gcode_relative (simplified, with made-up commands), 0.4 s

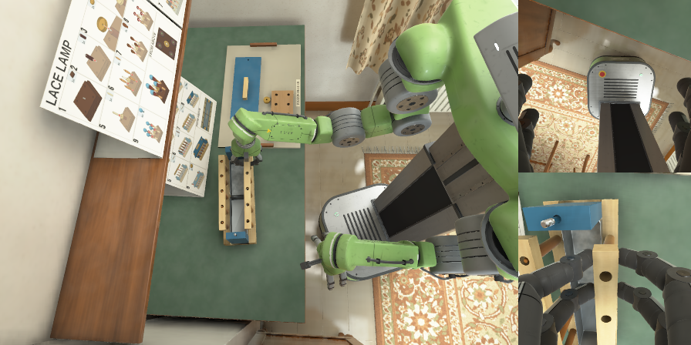R 522 -282 149, 10 -3 -100, -97 23 -10, 15, tips 18 -14 146, 18 17 146, -18 17 146, -18 -15 146. L 374 120 178, 1 0 -100, 0 -100 0, 126, tips 18 74 147, 18 -74 147, -18 -74 147, -18 74 147. Base. Camera 514 168 1213, -2 -34 -94, -96 27 -8

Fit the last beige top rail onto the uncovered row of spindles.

T1 G91 G1 X0.5 Y-1.2 Z-0.4 A0.0 B0.0 C0.0 S0.4
